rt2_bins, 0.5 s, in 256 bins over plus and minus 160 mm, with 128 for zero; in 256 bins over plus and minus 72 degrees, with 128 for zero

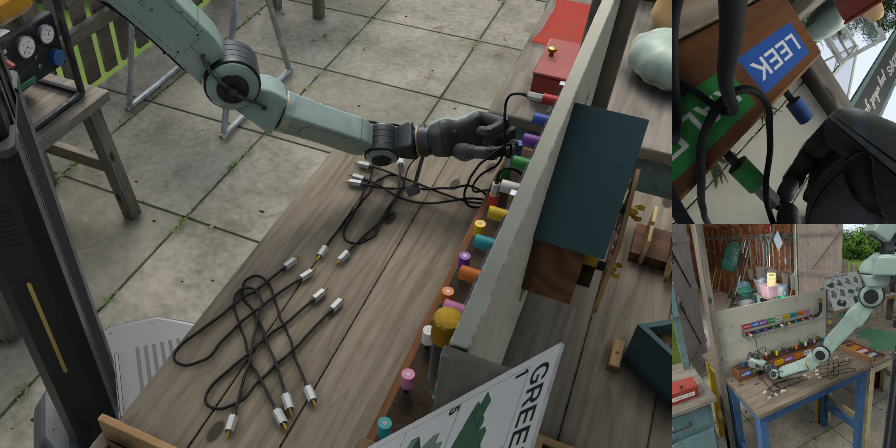R 801 -223 163, 39 -87 30, 91 41 1, 0, tips 17 44 130, 25 61 131, 8 53 85, -13 49 76. Base. Camera 163 -1175 980, 21 70 -68, 96 -29 0

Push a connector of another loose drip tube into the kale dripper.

0 121 151 134 129 128 128 201 128 109 130 125 148 130 128 128 130 128 128 131 128 128 128
